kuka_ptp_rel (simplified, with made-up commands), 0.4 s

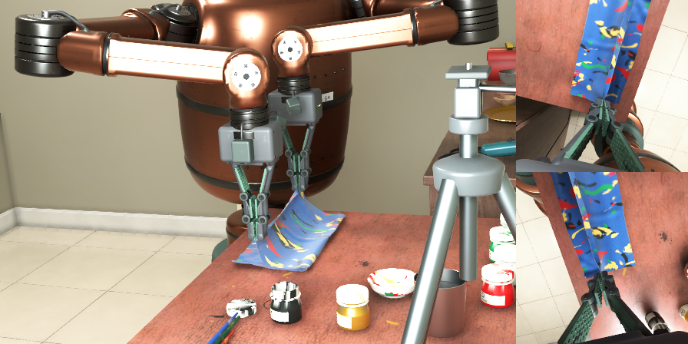R joints 77 75 -72 124 88 -80 -69, 546 -273 70, 0 0 -100, 71 71 0, 2. L joints 96 25 -79 129 86 -85 78, 364 -93 81, 0 0 -100, -70 -71 0, 2. Torso joints 289. Camera 1716 -796 511, -88 40 -26, 43 90 -7

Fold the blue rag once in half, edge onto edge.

R: PTP_REL {A1 2.95, A2 0.65, A3 -0.40, A4 -0.20, A5 2.55, A6 -0.80, A7 -0.32}
R: GRIP(0.0)
L: PTP_REL {A1 1.87, A2 0.91, A3 2.83, A4 0.09, A5 3.51, A6 -1.21, A7 -0.32}
L: GRIP(0.0)
SET_torso({t1 -2.3})
